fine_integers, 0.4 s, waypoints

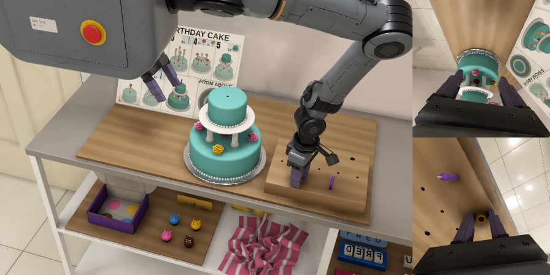R 259 -432 71, 1 0 -100, -94 33 -1, 34. L 379 -2 207, -8 -51 -85, 99 -16 1, 80. Base. Camera -750 -444 1054, 73 21 -65, 28 -96 1
25929,-43152,7098,-18106,25607,-50,3435,37888,-182,20706,20801,17630,-5767,8000,0,0,0

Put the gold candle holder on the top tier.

25965,-43112,7141,-18064,25719,-37,1635,37887,-171,20705,20799,17631,-5769,8000,7,5,-3
